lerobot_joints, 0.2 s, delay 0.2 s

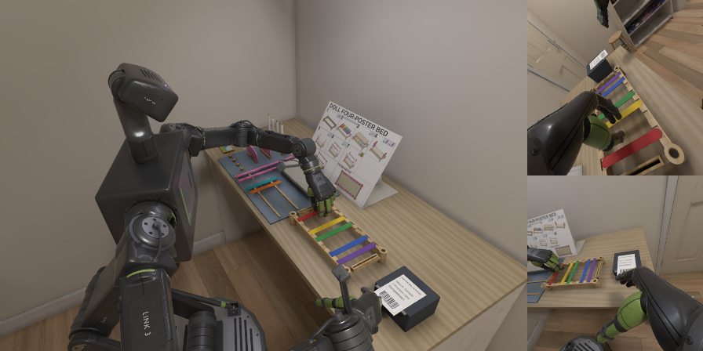R joints 54 78 -55 99 -57 55 -165, 448 -287 180, -25 71 -66, 97 18 -18, 96, tips 15 -12 123, 21 106 124, 4 106 125, -13 107 122, -28 104 102. L joints 61 44 -64 99 83 -60 -22, 491 112 87, 3 -2 -100, -37 93 -3, 20, tips 15 -29 125, 24 -64 126, 6 -64 125, -10 -40 65, -21 -39 59. Torso joints 349. Base. Camera 271 -718 839, 4 82 -57, 99 -10 -7
{"right_j1.pos": 53.7, "right_j2.pos": 78.5, "right_j3.pos": -55.2, "right_j4.pos": 99.0, "right_j5.pos": -57.3, "right_j6.pos": 55.1, "right_j7.pos": -164.5, "right_grip.pos": 100, "right_thumb_x.pos": 15.0, "right_thumb_y.pos": -12.0, "right_thumb_z.pos": 123.1, "right_index_x.pos": 21.1, "right_index_y.pos": 105.6, "right_index_z.pos": 124.2, "right_middle_x.pos": 4.0, "right_middle_y.pos": 106.3, "right_middle_z.pos": 125.3, "right_ring_x.pos": -12.5, "right_ring_y.pos": 106.7, "right_ring_z.pos": 121.6, "right_little_x.pos": -28.1, "right_little_y.pos": 104.4, "right_little_z.pos": 102.2, "left_j1.pos": 61.1, "left_j2.pos": 44.3, "left_j3.pos": -64.5, "left_j4.pos": 99.3, "left_j5.pos": 83.3, "left_j6.pos": -60.3, "left_j7.pos": -22.3, "left_grip.pos": 21, "left_thumb_x.pos": 15.0, "left_thumb_y.pos": -28.8, "left_thumb_z.pos": 124.8, "left_index_x.pos": 23.7, "left_index_y.pos": -64.1, "left_index_z.pos": 125.5, "left_middle_x.pos": 6.3, "left_middle_y.pos": -64.1, "left_middle_z.pos": 125.5, "left_ring_x.pos": -9.8, "left_ring_y.pos": -40.0, "left_ring_z.pos": 65.5, "left_little_x.pos": -21.2, "left_little_y.pos": -39.1, "left_little_z.pos": 59.3, "t1.pos": 349.0, "forward.pos": 0.0, "left.pos": 0.0, "turn_left.pos": 0.0}

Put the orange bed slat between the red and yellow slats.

{"right_j1.pos": 53.7, "right_j2.pos": 78.4, "right_j3.pos": -55.2, "right_j4.pos": 98.9, "right_j5.pos": -57.3, "right_j6.pos": 55.1, "right_j7.pos": -164.6, "right_grip.pos": 100, "right_thumb_x.pos": 14.9, "right_thumb_y.pos": -12.0, "right_thumb_z.pos": 123.1, "right_index_x.pos": 21.1, "right_index_y.pos": 105.6, "right_index_z.pos": 124.3, "right_middle_x.pos": 3.9, "right_middle_y.pos": 106.3, "right_middle_z.pos": 125.3, "right_ring_x.pos": -12.6, "right_ring_y.pos": 106.7, "right_ring_z.pos": 121.6, "right_little_x.pos": -28.2, "right_little_y.pos": 104.3, "right_little_z.pos": 102.2, "left_j1.pos": 53.4, "left_j2.pos": 61.5, "left_j3.pos": -60.4, "left_j4.pos": 108.7, "left_j5.pos": 91.1, "left_j6.pos": -57.8, "left_j7.pos": -30.5, "left_grip.pos": 21, "left_thumb_x.pos": 14.9, "left_thumb_y.pos": -28.8, "left_thumb_z.pos": 124.8, "left_index_x.pos": 23.7, "left_index_y.pos": -64.0, "left_index_z.pos": 125.6, "left_middle_x.pos": 6.3, "left_middle_y.pos": -64.0, "left_middle_z.pos": 125.5, "left_ring_x.pos": -9.9, "left_ring_y.pos": -39.9, "left_ring_z.pos": 65.5, "left_little_x.pos": -20.9, "left_little_y.pos": -39.1, "left_little_z.pos": 59.4, "t1.pos": 349.0, "forward.pos": 0.0, "left.pos": -0.1, "turn_left.pos": 0.0}
